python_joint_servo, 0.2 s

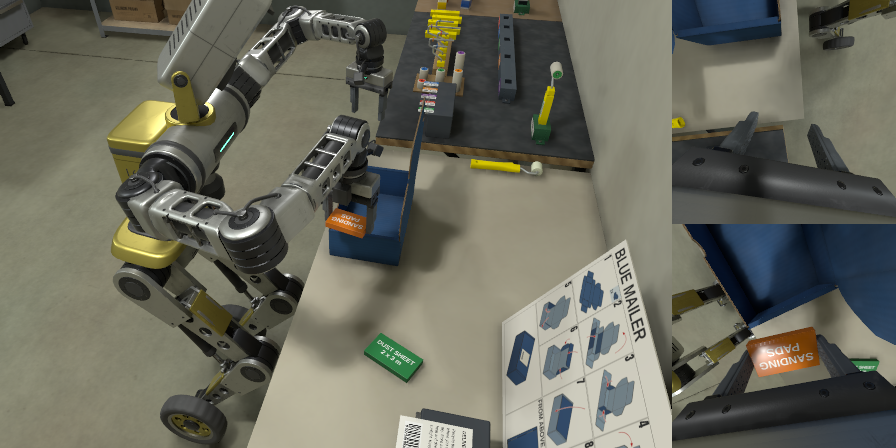R joints 105 28 -89 104 -75 95 -2, 397 -69 926, 0 0 -100, 98 -20 0, 83. L joints 138 77 -120 115 -74 101 -72, 351 353 941, 0 0 -100, -94 33 0, 70. Torso joints 281. Base. Camera 579 -882 1658, -19 72 -66, 97 24 -1
right.servo_j([1.840, 0.485, -1.556, 1.815, -1.307, 1.651, -0.027])
right.gripper.move(0.083)
left.servo_j([2.400, 1.342, -2.093, 2.011, -1.289, 1.759, -1.257])
left.gripper.move(0.070)
torso.move(0.281)
base.move(0.000, 0.000, 0.000)

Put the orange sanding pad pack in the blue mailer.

right.servo_j([1.832, 0.312, -1.546, 1.717, -1.311, 1.640, -0.013])
right.gripper.move(0.077)
left.servo_j([2.400, 1.343, -2.093, 2.011, -1.289, 1.758, -1.258])
